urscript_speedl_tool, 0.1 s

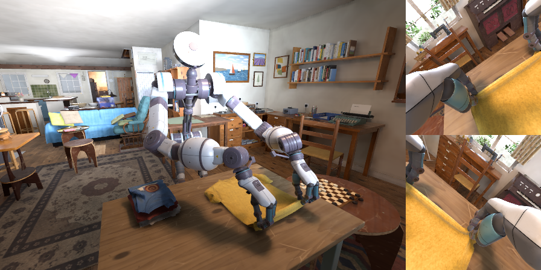R 207 492 566, -1 100 1, 59 1 -81, 0, tips 22 55 151, 34 69 154, 6 66 153. L 427 492 693, 0 100 1, -40 -1 91, 0, tips 23 -53 151, 29 -71 154, 5 -66 152. Base. Camera 1308, 0 27 96, 100 2 0

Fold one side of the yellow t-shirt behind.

speedl(in_tool([0.003, 0.005, 0.004, 0.00, 0.00, 0.00]), a=5) # right
rq_move(255) # right
set_thumb([0.000, 0.000, 0.000]) # right
set_index([0.000, 0.000, 0.000]) # right
set_middle([0.000, 0.000, 0.000]) # right
speedl(in_tool([0.000, -0.001, 0.007, 0.00, 0.00, 0.00]), a=5) # left
rq_move(255) # left
set_thumb([0.000, 0.000, 0.000]) # left
set_index([0.000, 0.000, 0.000]) # left
set_middle([0.000, 0.000, 0.000]) # left
set_base([0.000, 0.000, 0.00])
